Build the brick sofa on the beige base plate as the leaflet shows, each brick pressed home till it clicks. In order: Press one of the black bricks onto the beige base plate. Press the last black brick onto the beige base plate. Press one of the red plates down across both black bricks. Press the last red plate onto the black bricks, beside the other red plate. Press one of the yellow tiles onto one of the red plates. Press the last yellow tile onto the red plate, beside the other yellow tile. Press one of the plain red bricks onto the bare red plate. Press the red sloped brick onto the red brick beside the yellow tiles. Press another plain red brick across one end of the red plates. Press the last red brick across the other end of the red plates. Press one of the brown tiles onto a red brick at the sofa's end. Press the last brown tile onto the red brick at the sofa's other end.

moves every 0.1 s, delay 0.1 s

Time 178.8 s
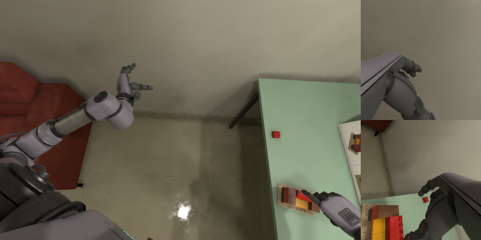C569 R625670235520594526440490579054t515500624i525593626m505543574r489540566l473538559e594610135 L460649353550556566566525429096t515512623i526394624m505394625r484394622l460398603e379626266

hold
hold
hold
hold
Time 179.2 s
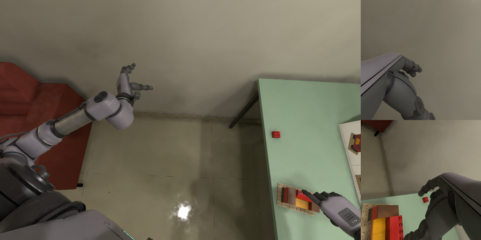C569 R625670235520594526440490579054t515500624i525593626m505543574r489540566l473538559e594610135 L460649353550556566566525429096t515512623i526394624m505394625r484394622l460398603e379626266

hold
hold
hold
hold
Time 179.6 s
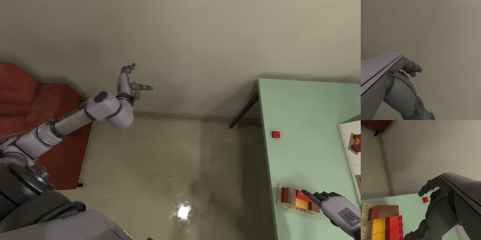C569 R625670235520594526440490579054t515500624i525593626m505543574r489540566l473538559e594610135 L460649353550556566566525429096t515512623i526394624m505394625r484394622l460398603e379626266

done
